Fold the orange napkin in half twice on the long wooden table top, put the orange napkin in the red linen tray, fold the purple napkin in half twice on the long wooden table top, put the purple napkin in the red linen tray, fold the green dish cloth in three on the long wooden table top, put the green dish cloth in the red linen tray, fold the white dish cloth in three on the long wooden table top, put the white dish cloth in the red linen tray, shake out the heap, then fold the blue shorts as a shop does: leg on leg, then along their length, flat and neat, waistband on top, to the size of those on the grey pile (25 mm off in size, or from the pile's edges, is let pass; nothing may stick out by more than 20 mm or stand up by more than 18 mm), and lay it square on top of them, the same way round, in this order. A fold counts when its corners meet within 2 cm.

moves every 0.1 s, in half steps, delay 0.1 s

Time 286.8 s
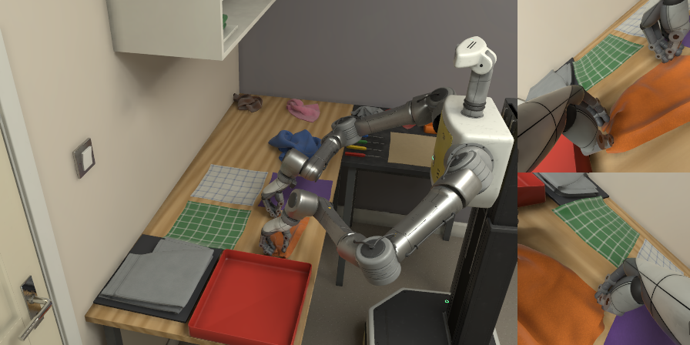C532 R517798647524597496404524515000t519553631i526558636m506545630r489552632e588745714 L516796593510599497595489472024t515469634i525430636m506429636r488429631e581738511

Rt504533479 L508510500506500518500e522520486
Rt504533479 L506512500506500516500
Rt504533479 L504510500504500514500
Rt504533479 L504506500502500512500
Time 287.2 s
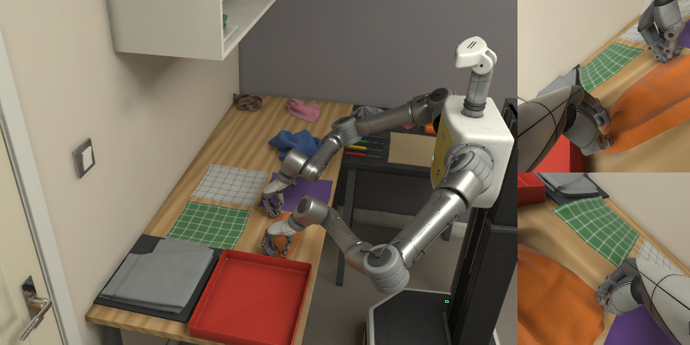C532 R517798647524597496404524515000t519553631i526558636m506545630r489552632e588745714 L516798593499600501596502471024t515469634i525430636m506429636r488429631e586742508

Rt504533479 L504504502
Rt504533479 L502502502502500502500
Rt504533479
Rt504533479 L502502500
